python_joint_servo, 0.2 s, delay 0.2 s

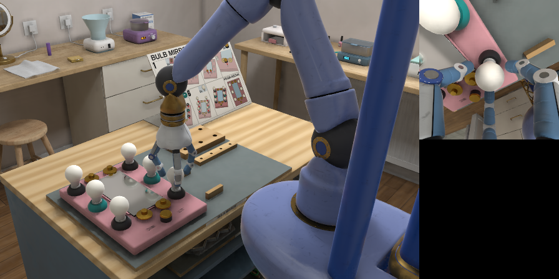R joints 13 28 39 120 -25 42 -164, 402 129 104, 0 0 -100, -90 -43 1, 54, tips 0 -35 146, 31 18 147, -30 18 146. Torso joints 571. Base. Camera -315 753 696, 61 -64 -46, -72 -69 1
arm.servo_j([0.226, 0.489, 0.674, 2.087, -0.442, 0.737, -2.857])
arm.gripper.move(0.054)
arm.move_thumb(0.000, -0.035, 0.146)
arm.move_index(0.031, 0.018, 0.147)
arm.move_middle(-0.030, 0.018, 0.146)
torso.move(0.571)
base.move(0.000, 0.000, 0.000)

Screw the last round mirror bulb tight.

arm.servo_j([0.226, 0.491, 0.670, 2.084, -0.431, 0.737, -2.841])
arm.gripper.move(0.045)
arm.move_thumb(0.000, -0.031, 0.146)
arm.move_index(0.026, 0.016, 0.147)
arm.move_middle(-0.027, 0.015, 0.146)
